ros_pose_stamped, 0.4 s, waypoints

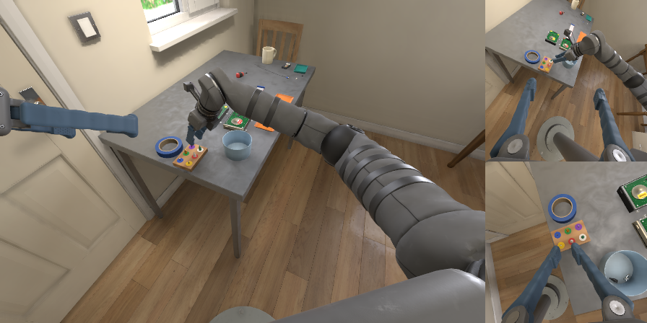R 668 19 150, 34 35 -87, 66 -75 -4, 23. L 405 148 421, 58 -47 -67, -45 -87 22, 124. Camera 97 -18 625, 65 -16 -74, -23 -97 0
right_pose: {position: {x: 0.6676, y: 0.0192, z: 0.1503}, orientation: {x: -0.906, y: -0.338, z: -0.229, w: 0.108}}
right_gripper: {position: 0.0234}
left_pose: {position: {x: 0.4052, y: 0.1483, z: 0.4205}, orientation: {x: 0.896, y: -0.172, z: 0.361, w: 0.192}}
left_gripper: {position: 0.1240}

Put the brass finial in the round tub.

right_pose: {position: {x: 0.7307, y: 0.0714, z: 0.1043}, orientation: {x: -0.929, y: -0.307, z: -0.194, w: 0.064}}
left_pose: {position: {x: 0.4052, y: 0.1485, z: 0.4206}, orientation: {x: 0.896, y: -0.173, z: 0.361, w: 0.193}}
